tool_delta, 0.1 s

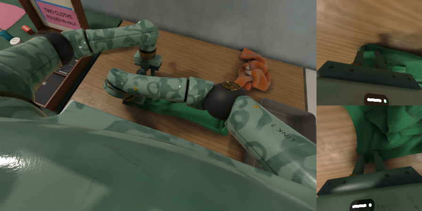R -92 533 230, 11 98 15, 94 -5 -34, 28. L -47 535 358, -3 98 -22, 94 -4 -33, 29. Base. Head 20 69. Camera 554, 0 93 36, 100 0 0

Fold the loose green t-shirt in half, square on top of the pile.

R500501504 L500500503 B500500500
